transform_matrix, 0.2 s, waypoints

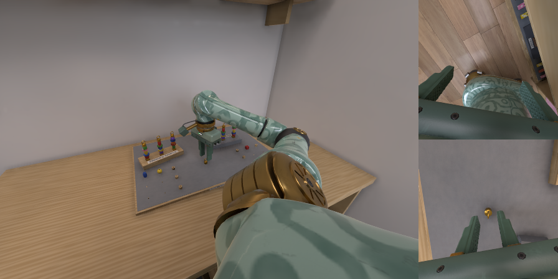R 295 -568 904, 0 -1 -100, 87 -49 1, 30. L 384 147 582, 0 0 -100, 0 -100 0, 110. Base. Head -74 32. Camera 138 -86 1289, 24 -82 -53, -96 -28 0
right matrix: 0.488 0.873 0.005 0.295 0.873 -0.488 -0.009 -0.568 -0.005 0.008 -1.000 0.904; gripper: 0.030
left matrix: 1.000 0.000 -0.001 0.384 0.000 -1.000 0.000 0.147 -0.001 0.000 -1.000 0.582; gripper: 0.110
base: 0.000 0.000 0.000
head: -1.283 0.553

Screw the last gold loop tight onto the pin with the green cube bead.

right matrix: 0.504 0.863 0.006 0.295 0.863 -0.504 -0.006 -0.568 -0.002 0.009 -1.000 0.889
left matrix: 1.000 0.000 0.000 0.384 0.000 -1.000 0.000 0.147 0.000 0.000 -1.000 0.582
head: -1.281 0.554
